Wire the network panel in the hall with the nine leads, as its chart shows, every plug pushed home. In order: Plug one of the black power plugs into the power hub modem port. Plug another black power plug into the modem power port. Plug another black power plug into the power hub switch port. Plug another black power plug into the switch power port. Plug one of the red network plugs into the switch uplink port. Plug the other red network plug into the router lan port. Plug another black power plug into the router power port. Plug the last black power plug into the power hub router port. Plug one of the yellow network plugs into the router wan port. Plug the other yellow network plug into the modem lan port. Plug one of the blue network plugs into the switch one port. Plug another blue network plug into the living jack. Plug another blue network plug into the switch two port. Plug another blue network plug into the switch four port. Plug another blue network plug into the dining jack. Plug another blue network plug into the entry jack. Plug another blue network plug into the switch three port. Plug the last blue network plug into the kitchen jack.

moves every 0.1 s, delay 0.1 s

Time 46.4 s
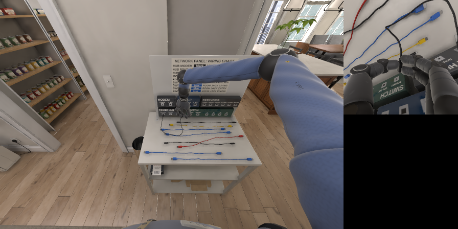C542 R517664429503600507416499554003t500485660i515509661m485512660e596539368 E500542

R454481501501482501500
R454481500500482501500
R453482500500481500500e461490507
R454483503501482500500e460490506
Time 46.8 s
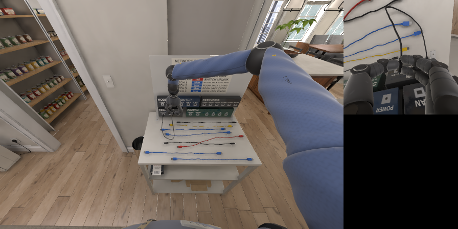C542 R497657430500600508404498528003t500485660i515509661m485512660e582534370 E500542

R456485507501483501500e462493505
R461489511500484501500
R475496515500489500500
R488501516500494500500
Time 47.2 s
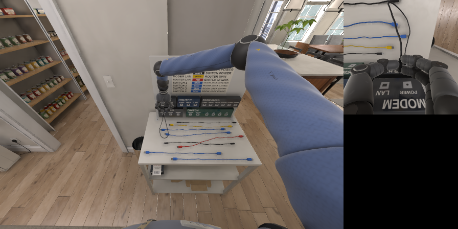C542 R480652434498600508400498504003t500485660i515509661m485512660e567531372 E500542

R496502510
hold
hold
hold
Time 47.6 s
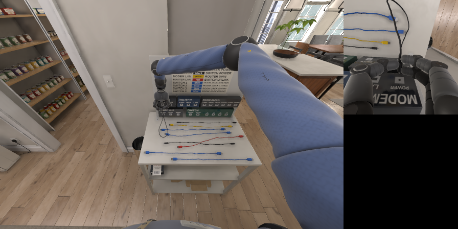C542 R479653438498600507400498501003t500485660i515509661m485512660e565532372 E500542

hold
hold
R498499500
R498498504
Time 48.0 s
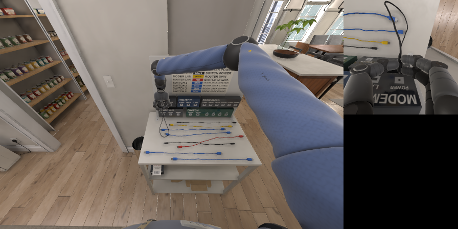C542 R478653438498600508400498501003t500485660i515509661m485512660e565532372 E500542

R498497508501500500500
R498497510
R499498510
R499499508
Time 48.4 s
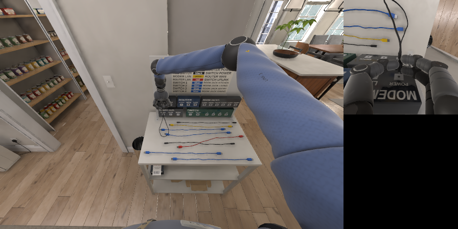C542 R478653442497600508400497501003t500485660i515509661m485512660e563533372 E500542

R499498507
R499498504
hold
hold
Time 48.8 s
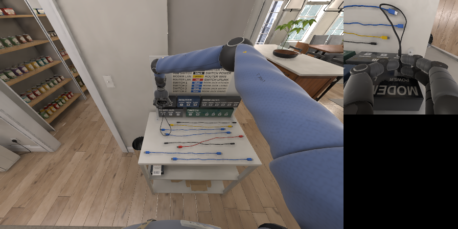C542 R478653444497600508400497501003t500485660i515509661m485512661e562533373 E500542

hold
hold
hold
hold
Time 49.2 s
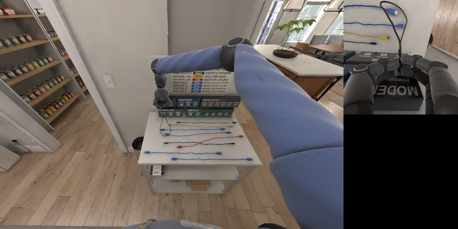C542 R478653445497600508400497501003t500485660i515509661m485512661e562534373 E500542

R499498502
R499498504
R499498506
R499498506
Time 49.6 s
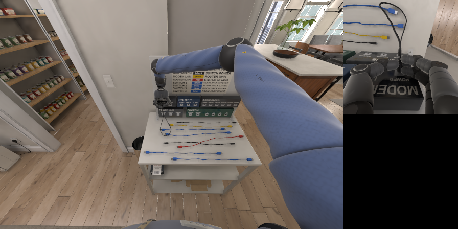C542 R478653445498600508400497501003t500485660i515509661m485512661e561534373 E500542

R499498507
R499498507
R499497505501500500500
R499498506502500500500
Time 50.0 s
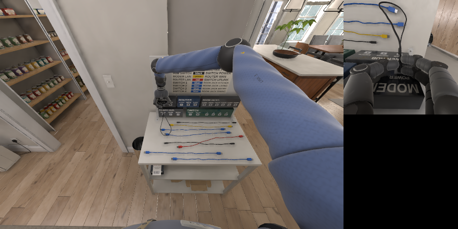C542 R478653447498600508400498501003t500485660i515509661m485512661e560534373 E500542

R499498506
hold
hold
R499498502
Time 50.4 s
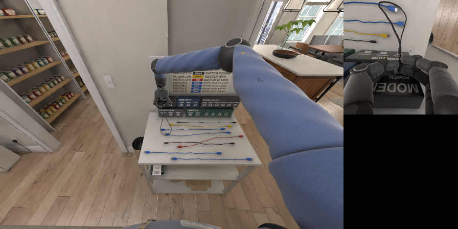C542 R478653447498600509400498501003t500485660i515509660m485511661e560534374 E500542

R500498498t500515490i500489493m500487493
R500498497t500505497i500496498m500495498
Rt500499500i500501500m500501500
Rt500498500i500502500m500502500
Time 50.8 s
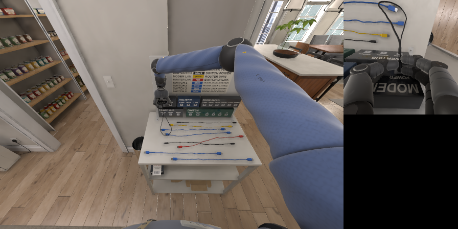C542 R478653446498600510400497501003t500484660i515509661m485512661e562534372 E500542

Rt500496500i500504500m500504500
Rt500495500i500505500m500505500
Rt500495500i500509500m500507500
Rt500497499m500505499
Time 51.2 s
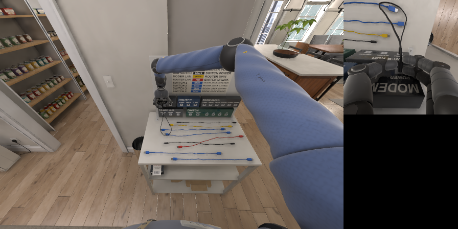C542 R478652446497600510400497501012t500480660i515513661m485516661e562533373 E500542

Rt500499499
Rt500501499
R499497498
R499492495e498495499
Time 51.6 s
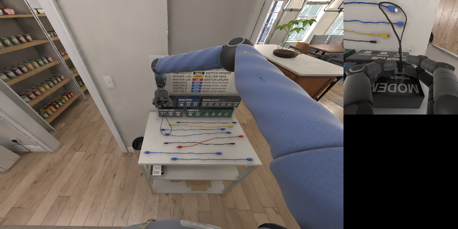C542 R478652446497600510400497501018t500479659i515519661m485520660e562533372 E500542

R499487491t500498500i500502499m500502500
R499487482500498500500
R499491475500495500500
R499497472499489500500i500501500
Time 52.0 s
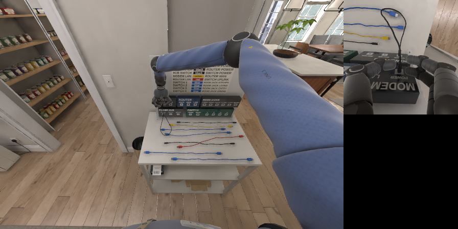C542 R478648440497599510400497499021t500478659i515521660m485521660e565529372 E500542

R499502472499484499500
R500507475499482499500
R499509476499481500500e508499499
R500511476499481500500e507499499
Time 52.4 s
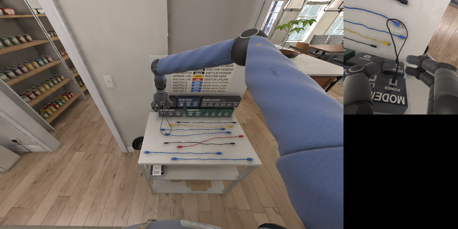C542 R478650428496600508404498472022t500477659i515521660m485522660e571526371 E500542

R500511476500482500500
R501513477500482500500
R501513478499482500500
R502514478499482499500
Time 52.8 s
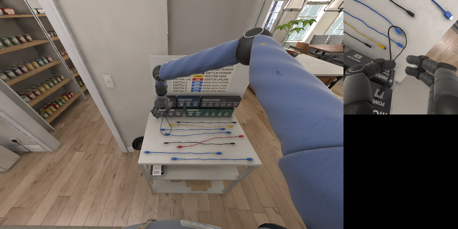C542 R479655420494600507414498449022t500477659i515521660m485522660e574526370 E500542

R501515478500481500500
R501515479500481500500e504502500
R502515479500482500500
R502515479500482500500
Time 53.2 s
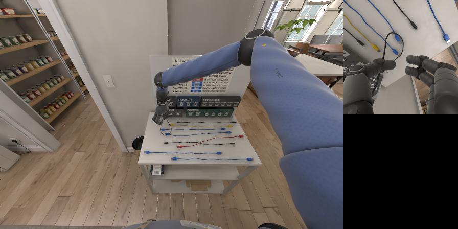C542 R480664410493600505434499425022t500477659i515521660m485522660e576527370 E500542

R502515480500482500500
R503515480500482499500
R503516479500482499500
R501515479500482500500e498504501
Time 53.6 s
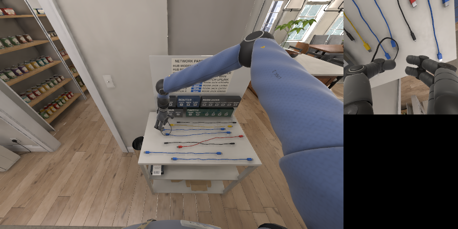C542 R481670402493600504454500411022t500477659i515521660m485522660e576528370 E500542

R502515479500481500500e498504501
R502514478500481500500e498504501
R501514478500482500500e498505501
R501515479500482500500e496505501
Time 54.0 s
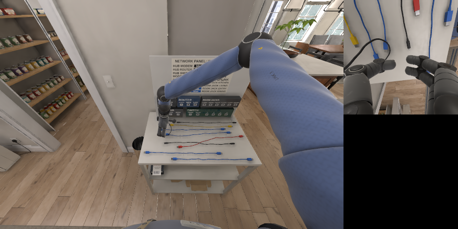C542 R482678392492600502484500401022t500477659i515521660m485522660e576529371 E500542

R501517482500483500500
R500517486500487500500
R500516491500492500500
R500510495500496500500
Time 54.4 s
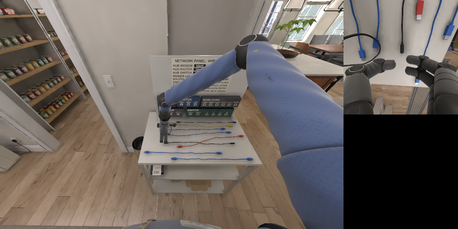C542 R483684387492600500503500400022t500477659i515521660m485522660e574531371 E500542

hold
hold
hold
R503504500500498500500
R508510501500496499500
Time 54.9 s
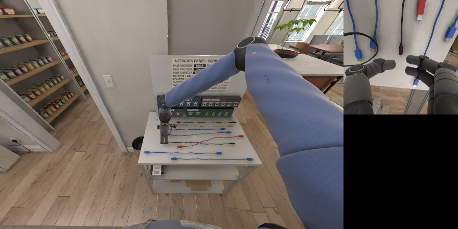C542 R483686386492600500506500400022t500477659i515521660m485522660e574533372 E500542

R512516501499495499500e509521502
R512519501499495500500e518528501
R510519500500496500500e512525501
R506516499
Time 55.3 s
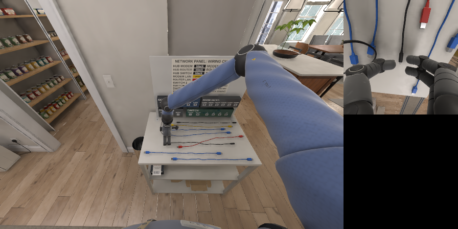C542 R488694387492600498513499401022t500477659i515521660m485522660e579542372 E500542

R501511499
R499513498
R499508499
R500504499
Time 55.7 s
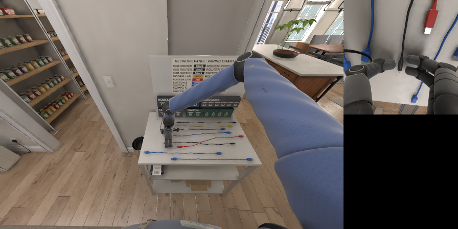C542 R489700387493600498514499401022t500477659i515521660m485522660e578546373 E500542

hold
R499499499
hold
hold
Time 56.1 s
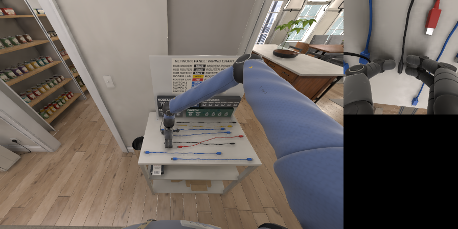C542 R489701387493600498514499401022t500477659i515521660m485522660e578547373 E500542

hold
R499500499
hold
R499501499
R499501499
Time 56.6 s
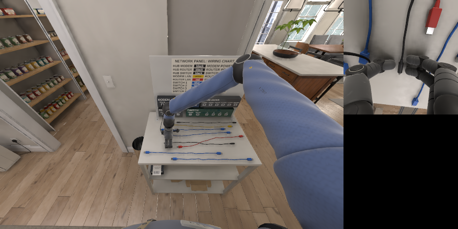C542 R489702387493600498514499401022t500477659i515521660m485522660e578547373 E500542

R499502499
R499501499e506510500
R499499499e500502500
hold
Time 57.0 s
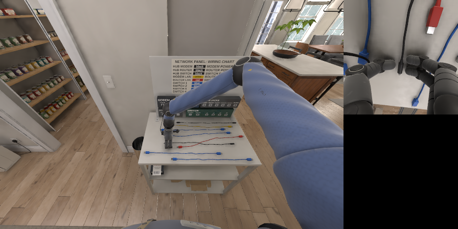C542 R489703387493600498514499401022t500477659i515521659m485522660e578549373 E500542

Ri500501501
hold
Ri500501501
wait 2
R499497499i500501502
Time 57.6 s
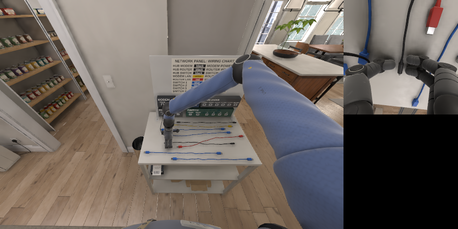C542 R489702387493600498514499401022t500477659i515521660m485522660e578547373 E500542

R499495499t500503500i500499501m500498500
Rt500505500i500495500m500495500
Ri500494499
Rt500504500i500494499m500495500
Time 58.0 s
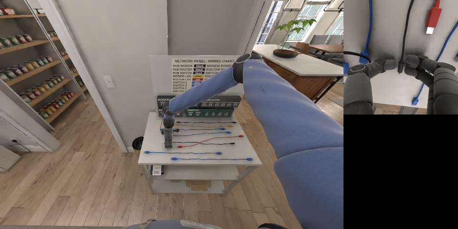C542 R489701387493600498514499401016t500480659i515519660m485519660e578547373 E500542

Rt500503500i500495500m500495500
Rt500503500i500495500m500495500
Rt500503500i500495500m500495500
Rt500504500i500495500m500495500
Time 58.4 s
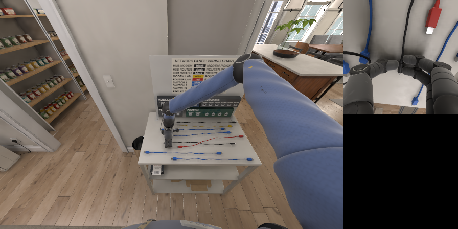C542 R489701387493600498514499401005t500484659i515512660m485513660e578547373 E500542

Rt500501500i500495500m500498500
Rt500499499i500495500m500500499
Rt500502498i500498499m500497498
Rt500510495i500494496m500492496
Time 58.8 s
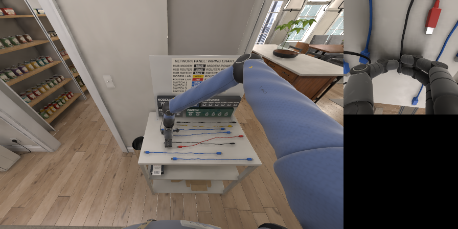C542 R489701387493600498514499401004t500484659i515508661m485512660e578547373 E500542

Rt500516491i500490493m500487493
Rt500519488i500487491m500484491
Ri500486491
hold
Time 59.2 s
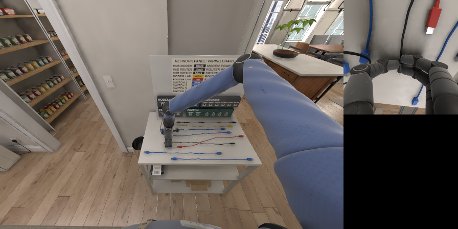C542 R489701387493600498514499401003t500485659i515509661m485512660e578547373 E500542

hold
Rm500483491
hold
R500499499
hold
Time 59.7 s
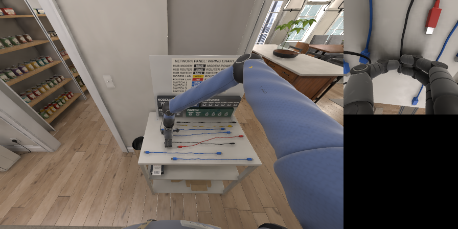C542 R489701387493600498514499401003t500485659i515509661m485512661e578547373 E500542

hold
R499496499
R499491500
R500483501500501500500
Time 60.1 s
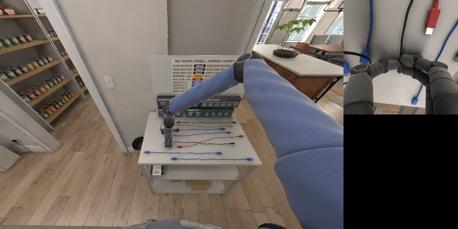C542 R489700387493600498514499401003t500485659i515509661m485512661e579546372 E500542

R501477502500503500500
R503476506500509500500
R504481509500515500500
R506486513500518500500
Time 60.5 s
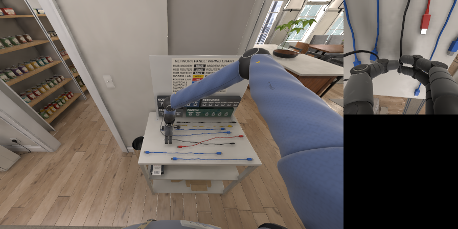C542 R491691390492600500501500400003t500485659i515509661m485512661e584541371 E500542

R508491515500518499500e510499498
R508493516499518499500e506502499
R508493517500518500500e510504498
R509494517500518500500e511503498
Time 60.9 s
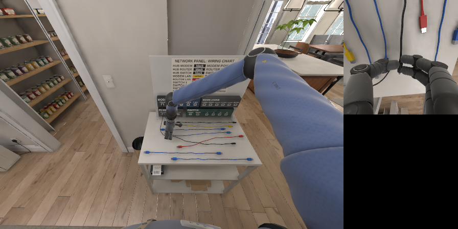C542 R495687397492600501473499404003t500485659i515509661m485512661e588541370 E500542

R509495516500518500500
R508493517500518500500
R508494516500518499500
R509494517501518499500
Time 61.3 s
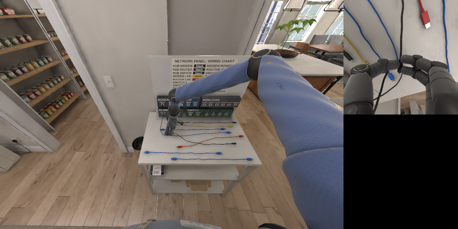C542 R499685405493600502448498414003t500485659i515509661m485512661e591543369 E500542

R508494516501518500500
R508494516500518500500
R509494517500518500500
R509494517500518500500e504502499
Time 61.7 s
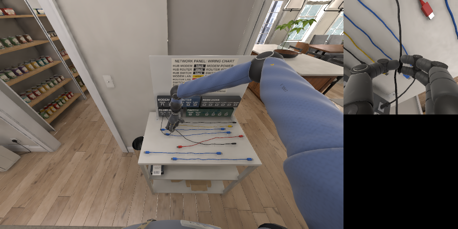C542 R503683413494600504427498432003t500485660i515509661m485512661e595545369 E500542

R508493517501517500500
R507493517501518500500
R508494516500518500500
R509494516500518500500
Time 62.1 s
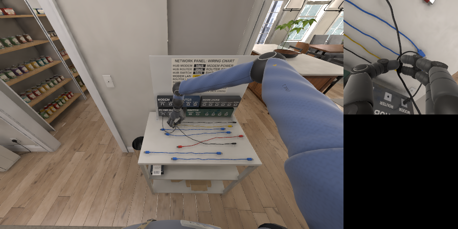C542 R507681419494600506413498451003t500485660i515509661m485512661e596545368 E500542

R508494517500518500500
R508495517500518499500
R507497518501518499500
R504499518501518500500e495507502
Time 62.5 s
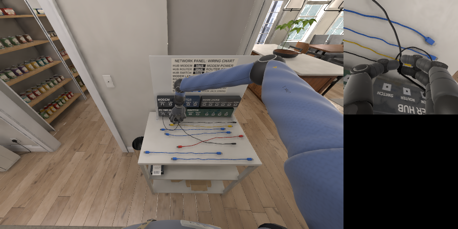C542 R511679428496600507402498480003t500485660i515509661m485512661e596548368 E500542

R503501518501517500500
R502502517501512500500
R501504515500508500500
R500502509
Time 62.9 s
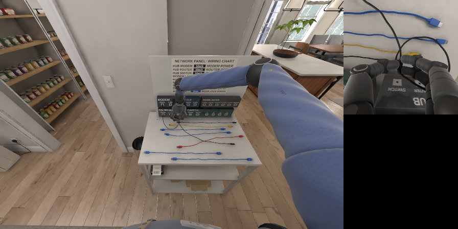C542 R513681436497600507400497499003t500485660i515509661m485512661e593551369 E500542

hold
hold
hold
hold
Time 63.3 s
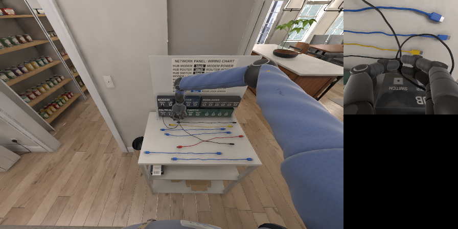C542 R513682437497600508400497500003t500485660i515509661m485512661e593551369 E500542

R500498505501501500500
R500498511
R500498512500501500500
R499498510
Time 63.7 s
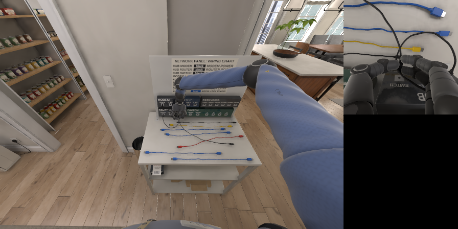C542 R513681441497600508400497501003t500485660i515509661m485512661e591552370 E500542

R499498509
R499498507
R500498504
hold
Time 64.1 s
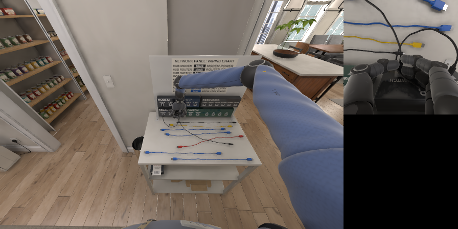C542 R513681444497600508400497501003t500485660i515509661m485512661e590552370 E500542

hold
R500499502
R500498504
R500498505
R500498507
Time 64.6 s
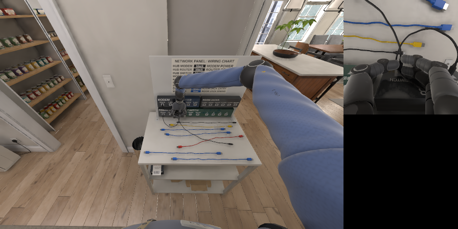C542 R513681445497600508400497501003t500485660i515509661m485512661e589552371 E500542

R500498508
R500498508
R500498505501501500500
R500498506
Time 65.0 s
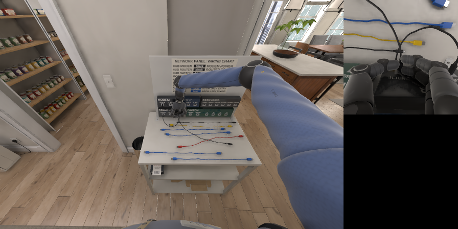C542 R513681446497600508400497501003t500485660i515509661m485512661e588553371 E500542

hold
hold
R500497502e498497501
R500497498500500500500
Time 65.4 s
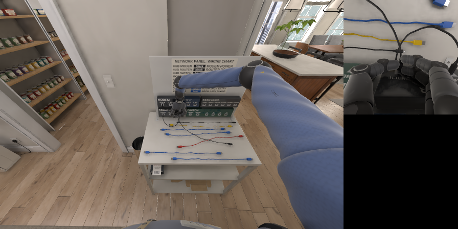C542 R513681447497600509400497501003t500485660i515509661m485512661e589552371 E500542

R500498497t500513491i500491493m500488493
Rt500503497i500502497m500499497
Rt500495500i500510499m500506499
Rt500493500i500511500m500507499
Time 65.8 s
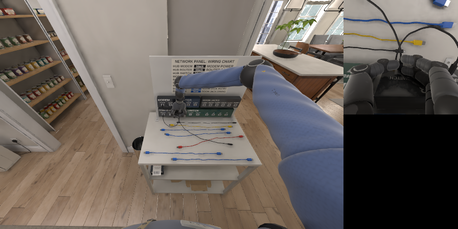C542 R513682445497600509400497501003t500485659i515509660m485513661e589552370 E500542

Rt500492500i500509501m500507500
R499498499t500497500i500504501m500505501
Ri500501500m500504500
R499498499m500502500
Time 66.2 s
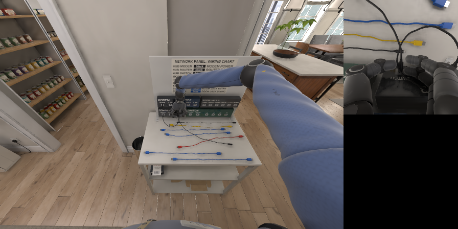C542 R513681445497600509400497501019t500478659i515520660m485520660e589552370 E500542

R499492496
R500486491t500498500i500502500m500502500
R504485483500502500500
R510489476500504499500m500502500
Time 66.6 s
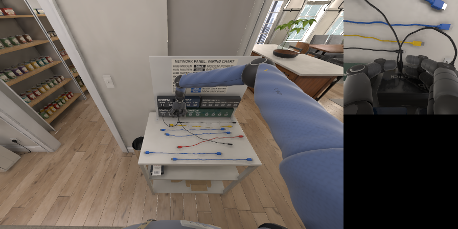C542 R514678443497600509400497501021t500478659i515521660m485522660e593549369 E500542

R521492473500509499500m500499500
R530495473500515500500e533500489
R537498475500518500500e536503487
R539501477499518500500e536506486
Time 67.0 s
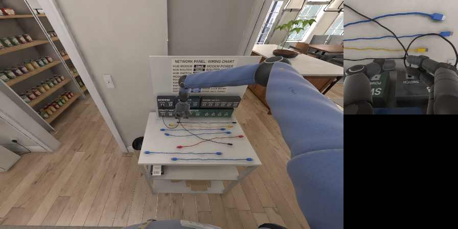C542 R524675432499599510402498518022t500477659i515522660m485522660e608547364 E500542

R539501478499518500500e535505485
R538502479499518499500e532504485
R538502479499518499500e532506484
R539501479499518499500e532505483
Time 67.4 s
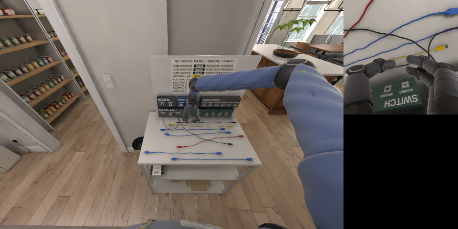C542 R539676424502600510409497541022t500477659i515522660m485522660e619548359 E500542

R540501479499518500500e533503481
R540502478499518500500
R539502479500517499500
R539502479500517499500
